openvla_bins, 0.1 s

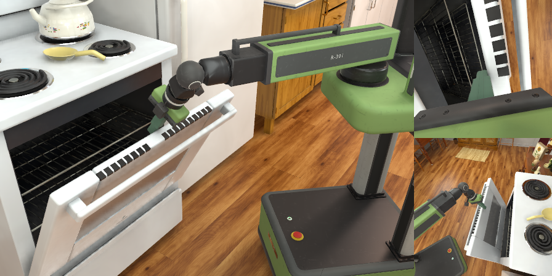R -161 -28 1285, -46 52 72, 66 75 -12, 0. Camera 1451, 1 -85 -52

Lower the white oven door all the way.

135 135 127 120 133 119 7
